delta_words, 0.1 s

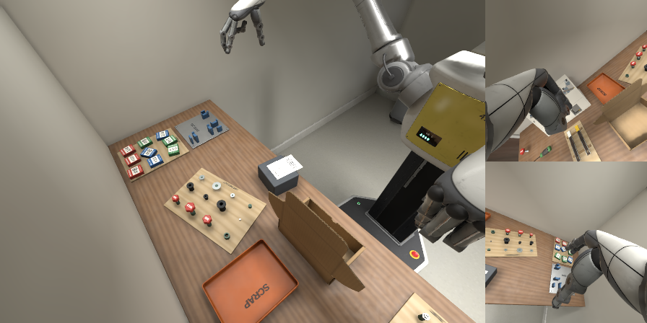R -15 304 763, -4 100 -3, -95 -5 -31, 104, tips 9 -10 133, 26 112 135, 7 113 135, -11 44 72. L 229 306 140, 0 100 0, 87 0 50, 0, tips 23 -48 86, 18 -52 135, 6 -47 80, -11 -44 72. Base. Camera 748, -6 75 65, 100 8 0

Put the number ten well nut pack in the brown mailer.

R left 23 down 27 away 60 cw 6t500500500r500500500 L right 0 tipaway 0t500500500i500500500m500500500r500500500 B500500500
